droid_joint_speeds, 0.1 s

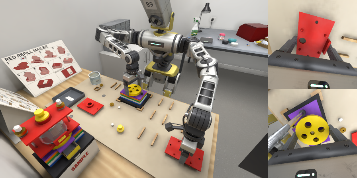R joints 107 12 -106 92 -73 78 -2, 421 2 915, 0 0 -100, 98 -20 0, 97. L joints 92 28 -114 30 -70 81 -90, 606 372 854, 0 0 -100, -100 -1 0, 93. Torso joints 345. Base. Camera 930 336 1398, -66 -43 -62, -52 85 -3

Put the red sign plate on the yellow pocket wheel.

[-0.07, -0.01, -0.05, 0.02, -0.07, -0.07, 0.02, 0.16, 0.00, -0.01, 0.00, -0.01, 0.00, 0.00, -0.01, 0.20, 0.000, 0.000, 0.000, 0.00]
